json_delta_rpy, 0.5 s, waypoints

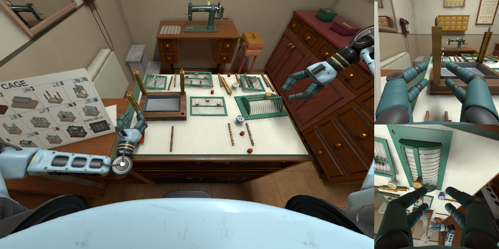R 522 -439 165, 0 46 -89, -98 -19 -10, 33, tips 19 -25 130, 19 25 131, -19 25 131, -19 -25 131. L 448 229 99, 100 2 -1, 2 -100 -1, 34, tips 19 25 131, 19 -25 131, -19 -25 131, -19 25 131. Base. Head 0 57. Camera 122 -1 538, 54 0 -84, 0 -100 0

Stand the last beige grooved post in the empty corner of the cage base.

{"right": {"position": {"x": 0.6, "y": 0.3, "z": 2.4}, "grip": 0.26, "thumb": {"thumb_x": 0.0, "thumb_y": 3.0, "thumb_z": 0.0}, "index": {"index_x": 0.0, "index_y": -4.0, "index_z": 0.0}, "middle": {"middle_x": 0.0, "middle_y": -4.0, "middle_z": 0.0}, "ring": {"ring_x": 0.0, "ring_y": 4.0, "ring_z": 0.0}}, "left": {"position": {"x": -1.0, "y": -2.4, "z": 0.9}, "rotation": {"roll": 0.0, "pitch": -0.1, "yaw": 0.0}, "thumb": {"thumb_x": 0.0, "thumb_y": -0.3, "thumb_z": 0.1}, "index": {"index_x": 0.0, "index_y": -0.6, "index_z": -0.1}, "middle": {"middle_x": 0.0, "middle_y": 0.1, "middle_z": 0.0}, "ring": {"ring_x": 0.0, "ring_y": 0.9, "ring_z": -0.1}}, "base": {"forward": 0.0, "left": 0.1, "turn_left": 0.0}, "head": {"pan": 0.1, "tilt": 0.0}}
